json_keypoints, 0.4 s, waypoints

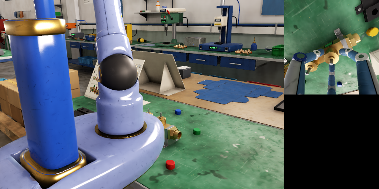R 344 287 100, 0 0 -100, 85 52 0, 46, tips 0 -31 146, 27 16 147, -27 16 147. Base. Camera -403 -548 506, 68 67 -30, 69 -72 -3
{"arm": {"points": [343.4, 286.8, 219.8, 315.3, 269.5, 99.7, 372.0, 304.0, 99.8], "thumb": [0.0, -30.8, 146.2], "index": [27.1, 15.9, 146.6], "middle": [-26.9, 15.9, 146.6]}, "base": [0.0, 0.0, 0.000]}

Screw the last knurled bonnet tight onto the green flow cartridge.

{"arm": {"points": [344.4, 286.9, 219.6, 337.7, 254.3, 99.6, 350.6, 319.5, 99.6], "thumb": [0.0, -30.9, 146.1], "index": [27.3, 15.9, 146.6], "middle": [-27.0, 15.9, 146.6]}, "base": [-0.1, 0.0, 0.000]}
